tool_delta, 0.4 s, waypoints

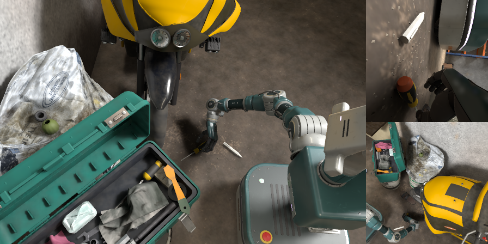R 100 1306 615, -66 63 -41, 53 0 -85, 50, tips 15 15 124, 21 79 125, 4 79 125, -12 80 122, -28 82 110. Camera 1361, 0 86 50, 100 0 0

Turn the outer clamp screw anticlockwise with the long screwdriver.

R526497525496501496500t500500500r500499500l500499500
